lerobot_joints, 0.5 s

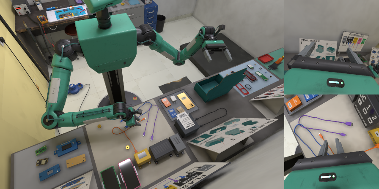R joints 57 27 -75 111 62 -69 1, 500 45 909, 11 48 -87, 98 -22 0, 27. L joints 3 46 53 128 -102 73 -1, 464 521 1275, 97 -21 -13, -20 -98 7, 110. Torso joints 676. Base. Camera 892 -94 1816, -53 22 -82, 35 94 2
{"right_j1.pos": 57.3, "right_j2.pos": 26.6, "right_j3.pos": -74.9, "right_j4.pos": 110.7, "right_j5.pos": 62.0, "right_j6.pos": -69.2, "right_j7.pos": 0.6, "right_grip.pos": 24, "left_j1.pos": 3.4, "left_j2.pos": 45.8, "left_j3.pos": 53.2, "left_j4.pos": 128.4, "left_j5.pos": -102.0, "left_j6.pos": 73.0, "left_j7.pos": -0.7, "left_grip.pos": 100, "t1.pos": 675.8, "forward.pos": 0.0, "left.pos": 0.0, "turn_left.pos": 0.0}

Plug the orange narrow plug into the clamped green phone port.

{"right_j1.pos": 58.0, "right_j2.pos": 23.2, "right_j3.pos": -78.0, "right_j4.pos": 106.6, "right_j5.pos": 72.0, "right_j6.pos": -68.8, "right_j7.pos": -21.6, "right_grip.pos": 24, "left_j1.pos": 3.4, "left_j2.pos": 45.8, "left_j3.pos": 53.2, "left_j4.pos": 128.4, "left_j5.pos": -102.0, "left_j6.pos": 73.0, "left_j7.pos": -0.7, "left_grip.pos": 100, "t1.pos": 675.8, "forward.pos": 0.0, "left.pos": 0.0, "turn_left.pos": 0.0}
